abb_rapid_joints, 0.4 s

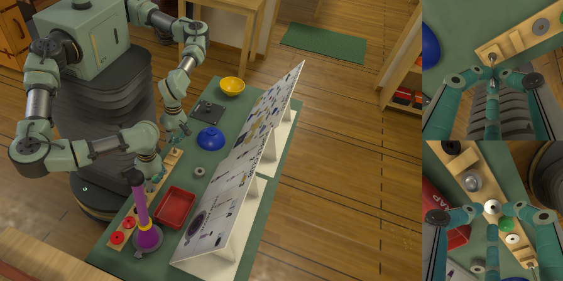R joints 76 60 -84 111 -133 105 77, 447 -325 44, 0 -1 -100, -50 86 -1, 29, tips 0 -23 146, 20 11 146, -20 11 146. L joints 91 -8 -98 79 -118 99 -33, 445 -142 86, 0 0 -100, 0 -100 0, 2, tips 0 9 147, 8 -4 147, -8 -4 147. Torso joints 290. Base. Camera 810 -808 915, -21 64 -74, 92 38 7
T_ROB_R: MoveAbsJ [75.5,59.6,-83.9,110.5,-132.7,105.1,77.5], vmax, fine, tool0;
T_ROB_R: g_MoveTo 29.5;
T_ROB_R: Set_thumb [0.0,-22.8,146.4];
T_ROB_R: Set_index [19.8,11.1,146.2];
T_ROB_R: Set_middle [-19.7,11.3,146.2];
T_ROB_L: MoveAbsJ [91.3,-8.4,-97.5,79.2,-118.0,99.3,-33.0], vmax, fine, tool0;
T_ROB_L: g_MoveTo 2.3;
T_ROB_L: Set_thumb [0.0,9.2,146.5];
T_ROB_L: Set_index [8.0,-4.2,147.0];
T_ROB_L: Set_middle [-8.1,-4.3,146.6];
Set_torso [289.5];
Set_base [0.0,0.0,0.0];

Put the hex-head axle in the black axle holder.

T_ROB_R: g_MoveTo 30.3;
T_ROB_R: Set_thumb [0.0,-23.3,146.7];
T_ROB_R: Set_index [20.1,11.2,146.3];
T_ROB_R: Set_middle [-20.1,11.4,146.3];
T_ROB_L: MoveAbsJ [93.1,-7.9,-96.7,80.0,-117.0,100.4,-33.4], vmax, fine, tool0;
T_ROB_L: g_MoveTo 0.0;
T_ROB_L: Set_thumb [0.0,5.2,144.6];
T_ROB_L: Set_index [3.9,-2.1,144.1];
T_ROB_L: Set_middle [-3.6,-1.9,144.5];
Set_base [0.0,-0.1,0.0];
